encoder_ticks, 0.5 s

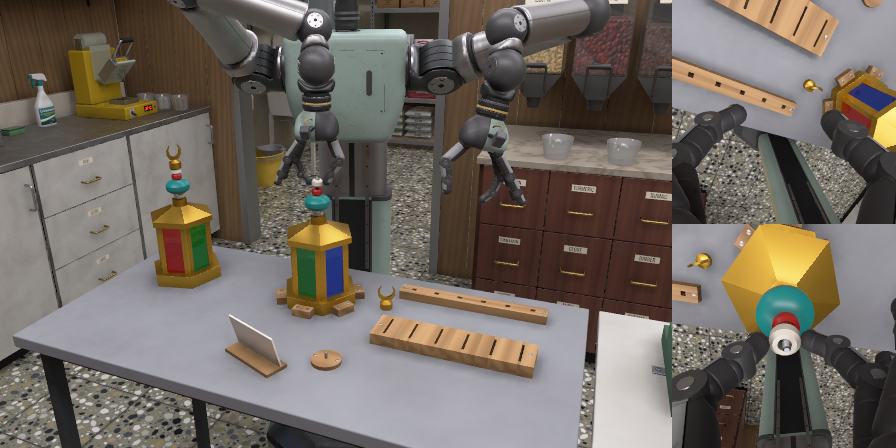R joints 128 16 -109 120 -66 28 -73, 404 -33 1127, 0 -2 -100, -6 -100 2, 22, tips 0 -20 145, 23 81 144, 0 20 147, -23 79 145. L joints 135 60 -126 117 -67 23 -117, 494 270 1131, 12 -25 -96, 7 -96 26, 55, tips 0 37 145, 23 -103 129, 0 -36 147, -23 -102 129. Torso joints 803. Base. Camera 1613 140 1489, -93 -10 -36, -10 99 -2
3507,2234,809,3416,1299,2368,1219,22,0,-20,145,23,81,144,0,20,147,-23,79,145,3583,2729,611,3384,1289,2308,715,55,0,37,145,23,-103,129,0,-36,147,-23,-102,129,803,0,0,2048

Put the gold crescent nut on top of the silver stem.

3555,2383,808,3410,1254,2446,1219,40,0,-29,145,23,101,131,0,29,147,-23,100,132,3379,2524,653,3427,1354,2160,791,56,0,38,145,23,-102,129,0,-36,147,-23,-101,130,804,0,0,2048
